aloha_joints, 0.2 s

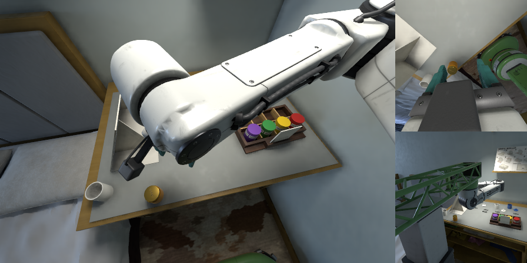R joints 27 91 -90 139 91 -89 145, 649 205 220, 0 0 -100, -55 -84 0, 74. Torso joints 441. Base. Head -12 58. Camera 510 181 547, 52 -11 -85, -21 -98 0
[0.479, 1.596, -1.574, 2.434, 1.583, -1.551, 2.537, 0.78, 0.441, 0.000, 0.000, 0.000, -0.208, 1.012]

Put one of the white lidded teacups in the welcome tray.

[0.318, 1.615, -1.558, 2.337, 1.607, -1.547, 2.600, 0.78, 0.434, 0.000, 0.000, 0.000, -0.209, 1.012]
